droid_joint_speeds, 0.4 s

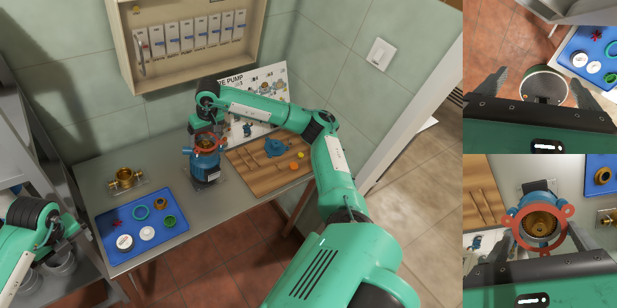R joints 78 57 -67 95 -96 102 56, 609 -378 215, 1 0 -100, 34 94 1, 95. L joints 87 36 -81 97 -92 97 -119, 608 156 205, 0 0 -100, 0 -100 0, 110. Torso joints 628. Base. Camera 155 158 996, 34 -54 -77, -78 -62 9

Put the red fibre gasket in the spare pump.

[-0.07, 0.01, -0.02, 0.01, -0.03, -0.07, 0.02, 0.16, 0.00, 0.00, 0.00, 0.00, 0.00, 0.00, 0.00, 0.00, 0.000, 0.000, 0.000, 0.000]
